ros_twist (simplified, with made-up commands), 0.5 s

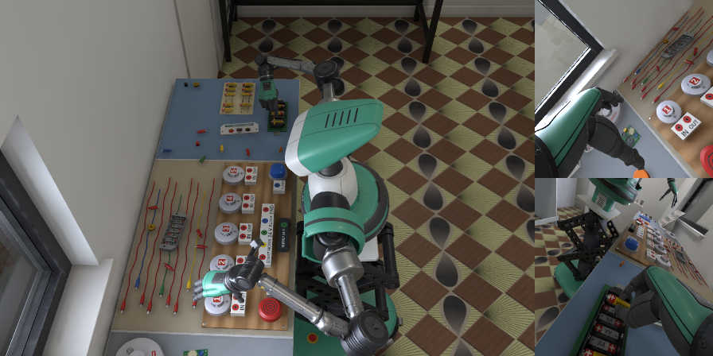R 248 -569 54, -23 20 -95, 2 98 20, 2, tips 15 35 124, 16 59 125, 7 45 63, -10 42 56, -22 42 51. L 359 375 245, 0 0 -100, -97 26 0, 96, tips 15 12 123, 21 -106 124, 4 -106 125, -13 -107 122, -28 -104 102. Base. Camera 144 1052 1563, 6 -64 -77, -100 -6 -4

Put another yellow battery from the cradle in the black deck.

right_twist: {linear: {x: -0.002, y: 0.002, z: -0.037}, angular: {x: -0.01, y: 0.02, z: -0.03}}
right_gripper: {position: 0.000}
right_thumb: {thumb_x: 0.000, thumb_y: 0.000, thumb_z: 0.000}
right_index: {index_x: 0.000, index_y: 0.000, index_z: 0.000}
right_middle: {middle_x: 0.000, middle_y: 0.000, middle_z: 0.000}
right_ring: {ring_x: 0.000, ring_y: 0.000, ring_z: 0.000}
right_little: {little_x: 0.000, little_y: 0.000, little_z: 0.000}
left_twist: {linear: {x: 0.000, y: 0.000, z: 0.000}, angular: {x: 0.00, y: 0.00, z: 0.00}}
left_gripper: {position: 0.096}
left_thumb: {thumb_x: 0.000, thumb_y: 0.000, thumb_z: 0.000}
left_index: {index_x: 0.000, index_y: 0.000, index_z: 0.000}
left_middle: {middle_x: 0.000, middle_y: 0.000, middle_z: 0.000}
left_ring: {ring_x: 0.000, ring_y: 0.000, ring_z: 0.000}
left_little: {little_x: 0.000, little_y: 0.000, little_z: 0.000}
cmd_vel: {linear: {x: 0.000, y: 0.000}, angular: {z: 0.000}}
